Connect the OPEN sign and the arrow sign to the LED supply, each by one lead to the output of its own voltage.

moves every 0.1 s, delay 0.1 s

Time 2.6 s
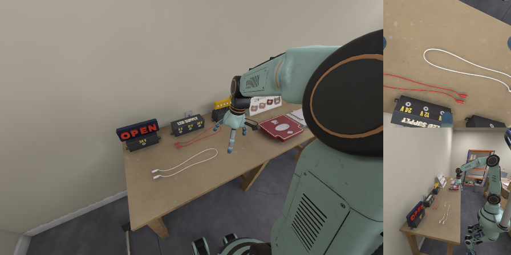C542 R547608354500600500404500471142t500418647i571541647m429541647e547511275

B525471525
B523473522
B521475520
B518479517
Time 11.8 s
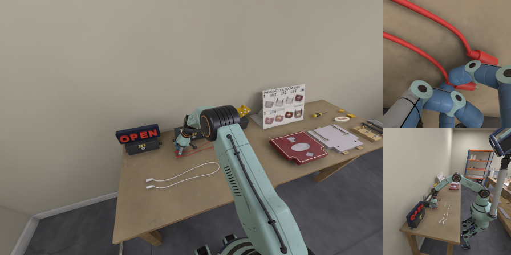C542 R482675383469594487413466464016t500527599i512503631m492504631e524562327

R502492497t500500498
R504483494500502500500t500499499
R509475491500506500500
R513474492500511500500t500499499i497498498
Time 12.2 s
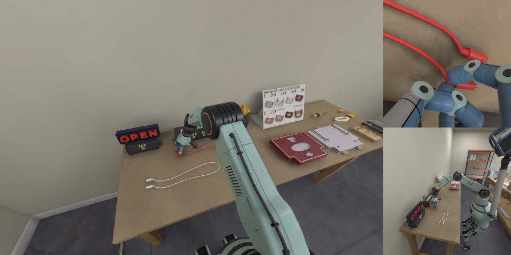C542 R483670381468594488412466466016t500527598i512503631m492503631e525559325

R516484497499515500500t500500499
R518496501499517500500i497498499
R518501503499518500500t500500501i497498499
R517501503500518500500
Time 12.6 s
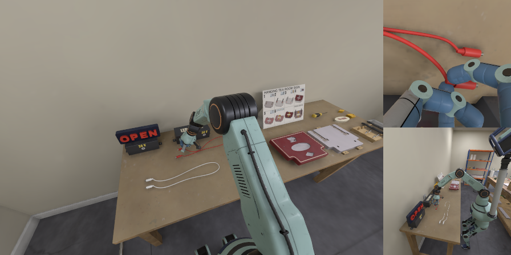C542 R491664380466594495407466488015t500527598i512502631m493503630e529549321

R518501503500517500500
R517500503500517500500
R517500503500518499500
R517501503500518499500
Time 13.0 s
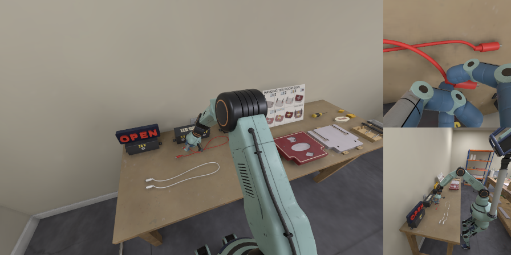C542 R498664382466594505407466513015t500527599i512501632m493503630e533545319

R517501503500518500500
R518500503500518500500
R517501503500517500500
R517501503500518500500
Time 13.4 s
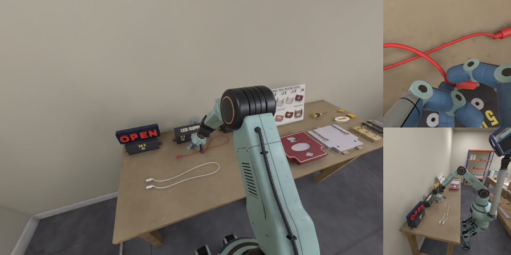C542 R506665384469594514414466538015t500527598i512501632m493503630e536542318

R517501503500518499500
R517500503500518499500
R517501503500518500500
R517501503500517500500
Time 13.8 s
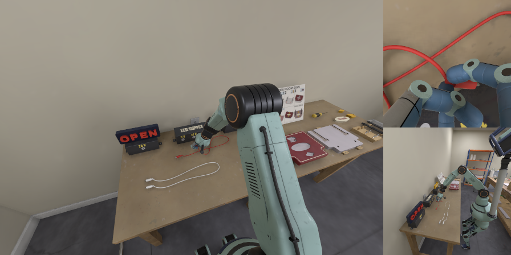C542 R514665385474594521428467560015t500527599i512501632m493503630e538540316

R517501503499517500500
R517500503500518499500
R517501503500518499500
R516501503500518500500
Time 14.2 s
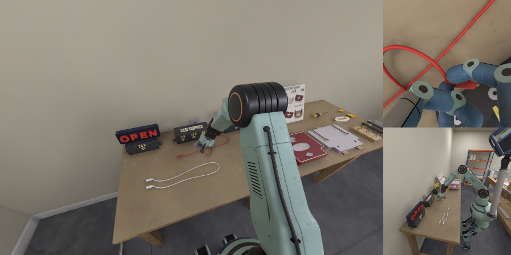C542 R521666387481594527446467578015t500527598i512501632m493503630e540539316

R516501504500518500500
R515502508500517499500
R509505518500514499500
R503507524500511500500
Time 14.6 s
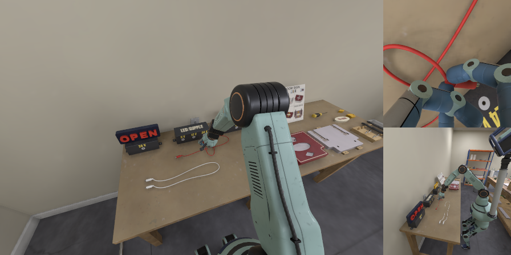C542 R528666390489595531468467589015t500527598i512501632m493503630e541539316

R499508521500506500500
R497505515
hold
hold
